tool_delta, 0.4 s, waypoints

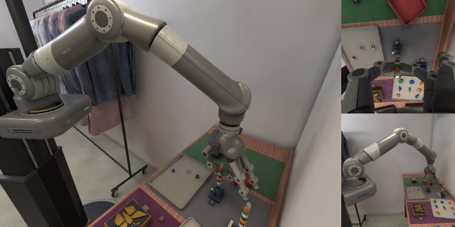R 178 429 415, 0 100 -1, 66 -1 -75, 9, tips 0 -19 158, 30 108 170, 0 13 159, -30 102 173. Base. Camera 1431, 0 42 91, 100 0 0

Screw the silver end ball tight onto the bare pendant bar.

R499500500501500484491t500502499i500493503m500497498r500499500 B500500500
